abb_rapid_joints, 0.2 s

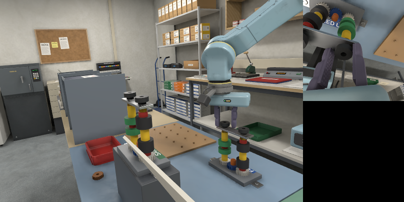R joints -21 41 -48 101 20 64 87, 562 -98 141, 0 0 -100, 54 -84 0, 33. Torso joints 535. Camera 981 324 344, -42 -88 -22, -89 45 -8
MoveAbsJ [-20.9,41.1,-48.1,101.2,19.8,64.1,86.9], vmax, fine, tool0;
g_MoveTo 32.8;
Set_torso [534.6];

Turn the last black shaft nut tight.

MoveAbsJ [-16.9,38.8,-40.5,100.2,14.5,61.7,68.5], vmax, fine, tool0;
